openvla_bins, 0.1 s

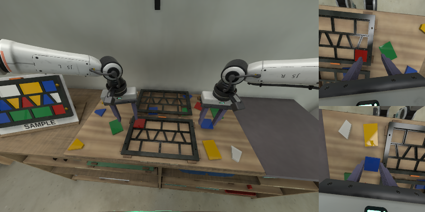R 228 77 508, 0 70 72, -99 -9 9, 54. L -156 58 527, 0 69 72, -99 11 -11, 70. Base. Head 0 46. Camera 501, 0 -70 -72

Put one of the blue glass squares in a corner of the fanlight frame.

111 126 131 128 126 126 78 113 130 128 127 115 114 139 128 128 128 128 128
